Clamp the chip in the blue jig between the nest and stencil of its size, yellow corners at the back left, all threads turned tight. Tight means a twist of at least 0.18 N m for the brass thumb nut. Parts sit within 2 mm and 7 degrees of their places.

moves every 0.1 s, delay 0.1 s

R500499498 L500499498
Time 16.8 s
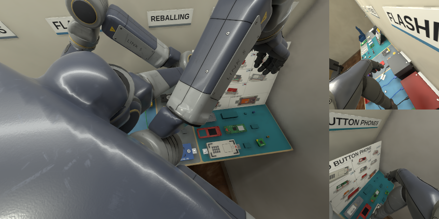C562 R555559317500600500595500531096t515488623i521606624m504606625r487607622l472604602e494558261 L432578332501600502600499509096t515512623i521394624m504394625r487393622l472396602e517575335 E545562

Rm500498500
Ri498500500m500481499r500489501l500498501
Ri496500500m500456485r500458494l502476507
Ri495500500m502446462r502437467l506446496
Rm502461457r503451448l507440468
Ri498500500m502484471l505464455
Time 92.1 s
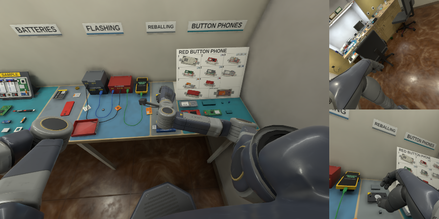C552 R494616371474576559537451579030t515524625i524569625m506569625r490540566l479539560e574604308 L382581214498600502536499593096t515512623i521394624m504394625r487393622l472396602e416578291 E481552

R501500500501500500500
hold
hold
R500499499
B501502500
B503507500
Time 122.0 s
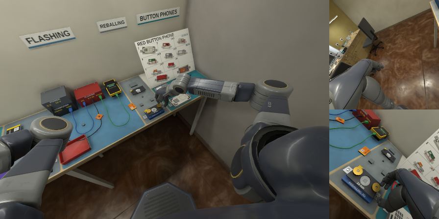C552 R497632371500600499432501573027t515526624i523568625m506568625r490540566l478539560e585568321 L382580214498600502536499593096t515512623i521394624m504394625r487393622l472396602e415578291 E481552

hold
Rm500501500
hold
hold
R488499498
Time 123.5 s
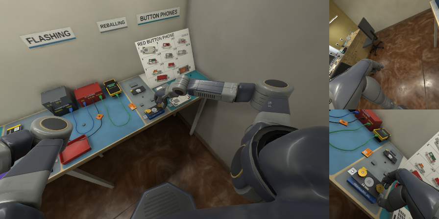C552 R496632370500600499432501573028t515525624i524569626m506569625r490540566l478539560e585567321 L382581214498600502536499593096t515512623i521394624m504394625r487393622l472396602e416578291 E481552

R478499501i500499500
R473499485m500501500
R477499474
R489499471t509505500e499502500
R506499481t508508500e510498495
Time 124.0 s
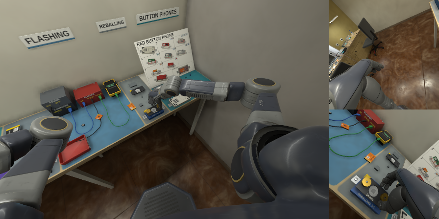C552 R486632363500600499432501573030t514524624i524568626m506568625r490540566l478539560e580569324 L382581214498600502536499593096t515512623i521394624m504394625r487393622l472396602e415578291 E481552

R522499498t502502500e517496491
R529500513e518495490
R524501524t499499500e509496495
R512501526m499493499e498496502
R493500516i499495499
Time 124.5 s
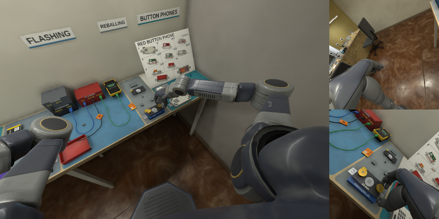C552 R496633370500600499432501573028t516525624i524569626m506569625r490540566l478539560e586567321 L382581214498600502536499593096t515512623i521394624m504394625r487393622l472396602e416578291 E481552

R477499501m500499500
R473499485m500501500
R477499474m500501500
R489499471t508506500e499503500
R507499481t507508499e510498495
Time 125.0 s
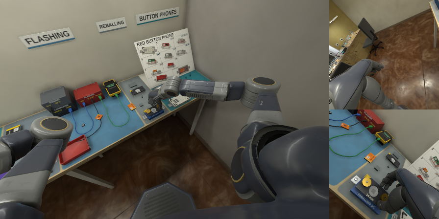C552 R486633363500600499432501573030t514523625i524568625m506568626r490540566l478539560e580568324 L382581214498600502536499593096t515512623i521394624m504394625r487393622l472396602e416578291 E481552

R522499498t501502500
R528500513
R523500524
R512500526m499493498
R494500516m500498499e488498508
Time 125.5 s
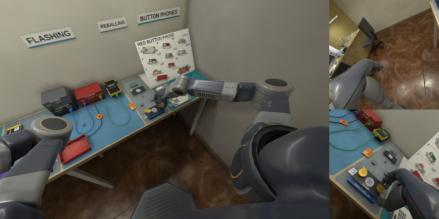C552 R496633370500600499432501573028t515525625i524569626m506569625r490540566l478539560e585567321 L382581214498600502536499593096t515512623i521394624m504394625r487393622l472396602e416578291 E481552

R478499501e480499512
R474499485e482500510
R477499474
R489499471t508506500
R506499481t506508499
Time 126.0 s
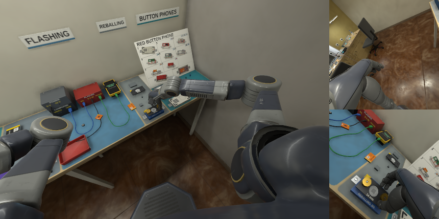C552 R486632363500600500432500573029t514524625i524568625m506568625r490540566l478539560e580567324 L382581214498600502536499593096t515512623i521394624m504394625r487393622l472396602e416578291 E481552

R522500498t501502499
R529500513e518495490
R524500525t499499500e508494496
R514501527m499493499e498496502
R506500517e496497503
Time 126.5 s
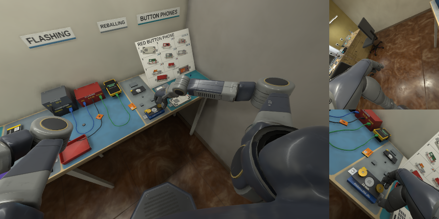C552 R496633370500600499432501573028t515526624i524569625m506568625r490540566l478539560e586565321 L382581214498600502536499593096t515512623i521394624m504394625r487393622l472396602e416578291 E481552

R501499505m500499500
Rm500501500
R500499499m500501500
R498499499
R488499498
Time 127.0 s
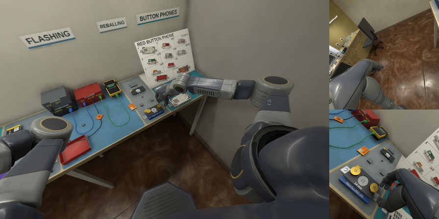C552 R496633372500600499432501573027t515525624i524568625m506568625r490540566l478539560e585565322 L382581214498600502536499593096t515512623i521394624m504394625r487393622l472396602e416578291 E481552

R477500495
R473500484
R477499474e488502506
R489499471t509505500e498500501
R506499481t508508500
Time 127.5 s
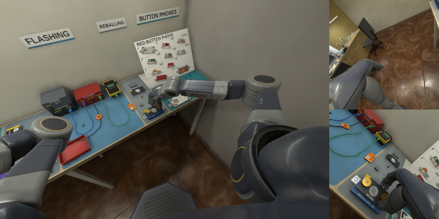C552 R486633363500600499432501573029t514524624i524568625m506568625r490540566l478539560e579566325 L382581214498600502536499593096t515512623i521394624m504394625r487393622l472396602e416578291 E481552

R522499498t502502500
R529499513
R524500525t499499500
R514500526m499493498e498495502
R503494513t499500500e496492504
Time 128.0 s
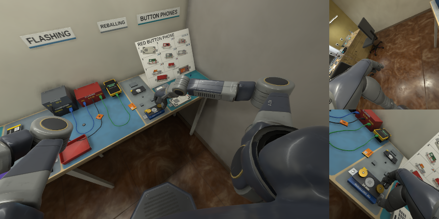C552 R496632370500600499432501573028t516525624i524569625m506569625r490540566l478539560e586565321 L382581214498600502536499593096t515512623i521394624m504394625r487393622l472396602e416578291 E481552

R492488496
R488489487497500496500
R489494485494500494500
R493498491496500496500
hold
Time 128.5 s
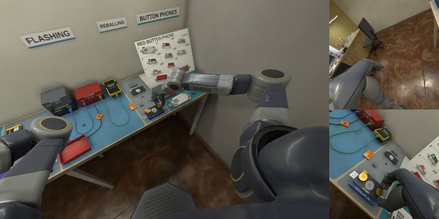C552 R492629366506600494432508573027t515525624i524568625m506568625r490540566l478539560e581561325 L382581214498600502536499593096t515512623i521394624m504394625r487393622l472396602e416578291 E481552

Rm500501500
hold
Rt500504500i500496500m500497500
Rt500511500i500489500m500489500
Rt501509498i499496499m500497499r500500499l501500499
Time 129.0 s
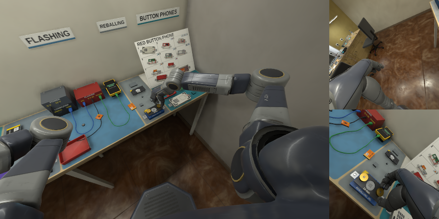C552 R492629366506600494432509573019t515530624i524563626m506564625r490540566l478539560e580561325 L382581214498600502536499593096t515512623i521394624m504394625r487393622l472396602e416578291 E481552

Rt500501500i500497500m500499500r500501500l501500500
Rt500501500i500499500m500499500r500500501
Rt501514496i499491498m500492498r500500499l500500499
Rt500501500i500497500m500498500r500499500l500500501
Rt500499500r500500501l500500501
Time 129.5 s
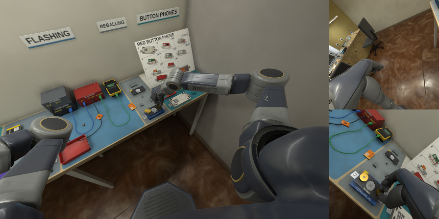C552 R492629366506600494432509573001t516541622i523555624m506558624r490540565l479539559e580561325 L382581214498600502536499593096t515512623i521394624m504394625r487393622l472396602e416578291 E481552

Rt501510496i499495498m500495498r500501499l500500499
Rt500499501i500501500m500498501r500501500l500500499
Rt500503499i500497499m500498499r500500499
Rt501512495i499492497m499494497r500500497l500501498
Rt500499500i500501500m500499500r500500501l500500501
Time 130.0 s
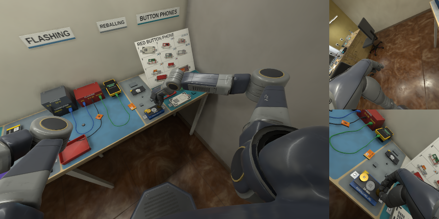C552 R492629366506600494432509573000t516544621i523553624m506555623r490540564l478539558e580561325 L382581214498600502536499593096t515512623i521394624m504394625r487393622l472396602e416578291 E481552

R500504499t501505499i499499500m500497500r500500499l501500499
R500508499t500498501i500501500m500501501r500500497l501501497
R500510499t499492503i501503501m500503502r500500501l500500501
R502511498499504499500t499493503r500500502l500500502
R503514498499520499500t500495502i502506503m501504502l500500502e494520500
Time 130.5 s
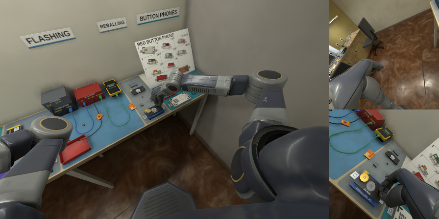C552 R491630367505600494434508575000t515541623i523552623m506554623r490540565l479539559e580562326 L382581214498600502536499593096t515512623i521394624m504394625r487393622l472396602e416578292 E481552

R503517498499538499500t500494502i502508503m501505502r500500501l500500501
R504518498498546499500t501493502i502509503
R504518497498548499500t502492502i502510504m500504503
R505518497498549499500t503491502i502512504e466516509
R505518495498546499500t503495502i501510504m500504503e465513508
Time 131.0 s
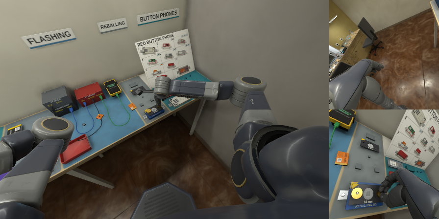C552 R491630368498600493508507599002t513537624i523551623m507557623r490540566l478539559e568571330 L382581215498600502536499593096t515512623i521394624m504394625r487393622l472396602e416579292 E481552

R505517494498529499500t503504500i501505502m500501502r500500499l501500499
Rt501513497i501503501m499498501r500500497l501500497
Rt501516494i500501500m499495499
R505517494497501499500t501513496i500502501m499497501r500500497l501500497
Rt501510497r500500497
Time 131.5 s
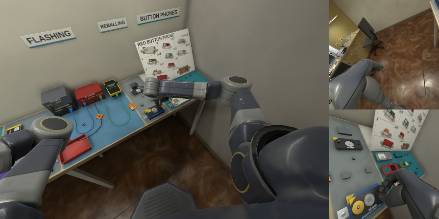C552 R491630367496600494533507594000t515538624i523551622m506555622r490540563l479539556e562572331 L382581215498600502536499593096t515512623i521394624m504394625r487393622l472396602e416578292 E481552

Rt501509497i500502501m500501501l500500498
R506516494497504499500t500506498i500503502r500500497l500500498
R505517494497521499500t500505498i501504502m501502501l500501498
R504517494497535499500m500502502r500501498
R504517493497526499500l500501499e478511500
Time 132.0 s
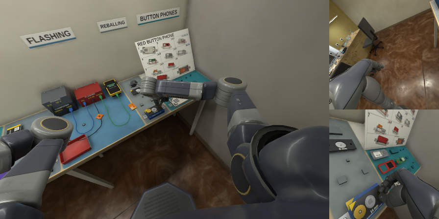C552 R491631367494600495557507582000t513538624i522549622m507557622r490540559l479540553e555574332 L382581215498600502536499593096t515512623i521394624m504394625r487393622l472396602e416578292 E481552

R504517492497510499500t503509497i500504502m499498501r499501499l500501499
Rt504514495i500502501m499496500r499501499
Rt504516494i500501501m499495500r500501499l500501499
R504517492497505500500t504517494i500500501m499494500r500501499
R503516492497522500500r500501498l500500499
R502516493497536500500l500500499
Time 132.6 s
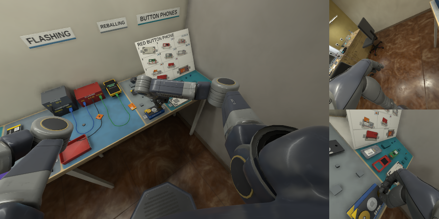C552 R491631367493600496569508572000t513539623i522548622m506553622r490542557l478542552e550575332 L382581214498600502536499593096t515512623i521394624m504394625r487393622l472396602e416578292 E481552

R502516494498526499500t503511496i500503501m500501501r500501499
R502516494498510499500t504507498i501505502m501503502e492506498
R502516495t504504499i501506503m501504502
Rt504502500i501506504m500504503
R502516496498503500500r500500501l501500501
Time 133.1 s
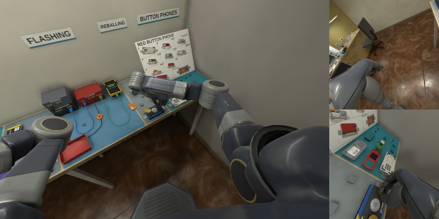C552 R491631367492600498588508547000t512541623i522548621m506553621r490543556l478542551e545576332 L382581215498600502536499593096t515512623i521394624m504394625r487393622l472396602e416578292 E481552

R501516496498520500500m500505503
R499516495498535500500t504501500i501508503r500499502l501499502
R499516495498526499500t504500500i502509503m501505503r500499502
Ri502510504r500499503l500499502
R499516496498502500500t504502500i502508504m500502503l500499502
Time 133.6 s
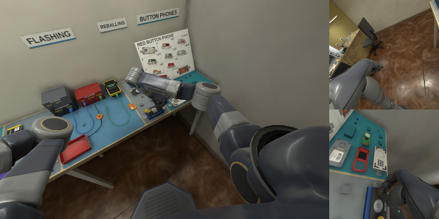C552 R491631367492600500599508514000t511541623i522547621m506555621r490542558l479541553e537578331 L382581215498600502536499593096t515512623i521394624m504394625r487393622l472396602e416579292 E481552

Rt504507498i501505503m500500502l500500501
R499515496499500501500t505512496i501503502m500498501r500501498l500501499
Rt505511496l500501498
Rt505510497i501504502m500499501r500501497l500501498
Rt504509498m500500502
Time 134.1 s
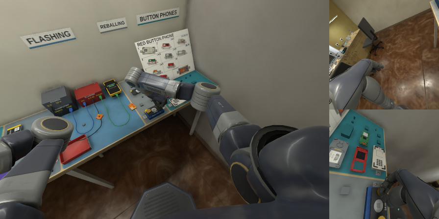C552 R491631367492600500599508513000t512541622i522547621m506553621r490542558l478541553e537578331 L382581215498600502536499593096t515512623i521394624m504394625r487393622l472396602e416578292 E481552

R499509497t504504499i501507503m500502502r500499501l501499501e499500500
R499503497t504496501i502511504m500506503l501498504e500497501
R500498497t503490502i502514504m500508504r499499505l500499504e501493502
R501493497500499500500t502490502i502514504m500508504r500499504l500499503e502487504
R502493498501491500500i501514503m500507503e506481506
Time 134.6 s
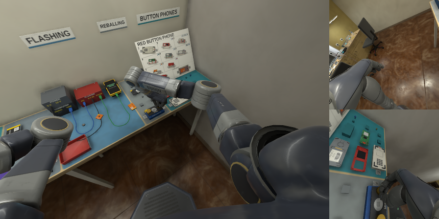C552 R491630365492600499599508513007t515536624i523556624m506559624r490541561l478540556e539574331 L382581214498600502536499593096t515512623i521394624m504394625r487393622l472396602e416578291 E481552

R501496499501481499500i500505501m500502500r500500502l500500502e509477506
R502499500501470499500t500499500i499500500r500500502l500500502e516479505
R501500500501461499500i500498500r500500502e524484503
R502500500501455498500r500500502l501500501
R502500500501452498500i500499500l501500501e532486500
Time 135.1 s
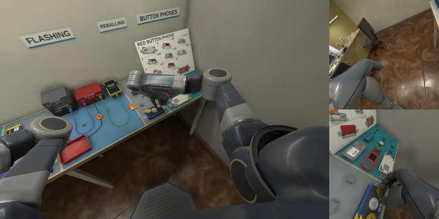C552 R491629365495600497579506562016t515531625i524563626m506563625r490541564l478539559e549565333 L382581214498600502536499593096t515512623i521394624m504394625r487393622l472396602e416578291 E481552

R501500500500451499500r500499501e537491497
R501499500499451499500
R501499500499451500500e541492491
R501500500499451500500
R501500500498454500500
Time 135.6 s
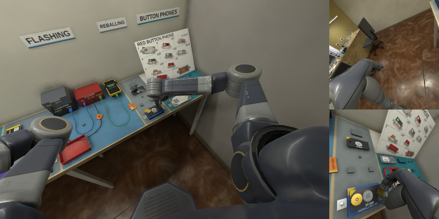C552 R491629365502600494496506600016t515531625i524562626m506563625r490540566l479539559e571559330 L382581214498600502536499593096t515512623i521394624m504394625r487393622l472396602e416578291 E481552

R501499500498458500500e525494490
R501499501498466501500
R500499501498476501500
R500499500499487501500
hold
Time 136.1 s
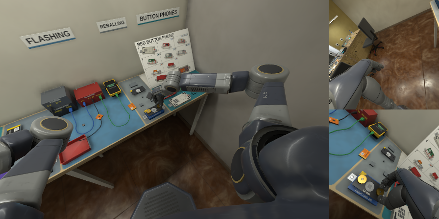C552 R492629366506600493438509578016t515531625i524562626m506563625r490540566l479539559e579558326 L382581214498600502536499593096t515512623i521394624m504394625r487393622l472396602e416578291 E481552

hold
hold
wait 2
R501501499
hold
hold
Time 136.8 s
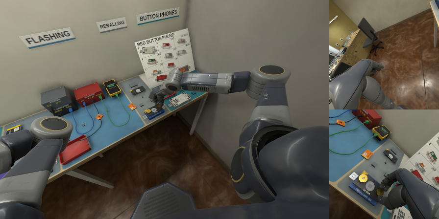C552 R492629366505600493437509577016t515531625i524562626m506563625r490540566l479539559e580558326 L382581214498600502536499593096t515512623i521394624m504394625r487393622l472396602e416578291 E481552

hold
Rt500505500i500495500m500495500
hold
Rt500502500i500499500m500499500
Rt501508498i499496499m500497499l500500499
R500502499t500501500i500499500m500498500l500500501
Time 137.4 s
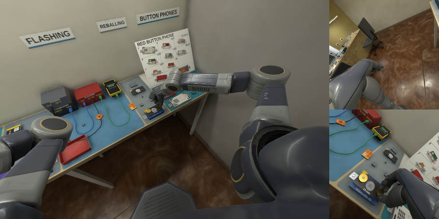C552 R492629366505600493437509577007t515537624i523558625m506559625r490540566l479539559e580558326 L382581214498600502536499593096t515512623i521394624m504394625r487393622l472396602e416578291 E481552

R500506499l500500501
R500509498
R501511498e495504502
R502515497499511499500i501503501m500502501e495515501
R503517497498530498500i501505502e488526503
